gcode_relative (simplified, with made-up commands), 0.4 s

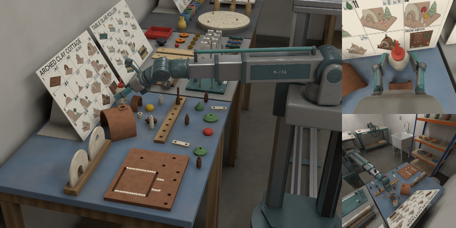R 157 -785 60, -8 -79 -60, -99 10 0, 56. Base. Camera 1691 -149 942, -83 -23 -51, -27 96 0

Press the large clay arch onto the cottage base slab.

G91 G1 X1.7 Y11.1 Z16.4 A0.2 B0.2 C0.0 S60.0
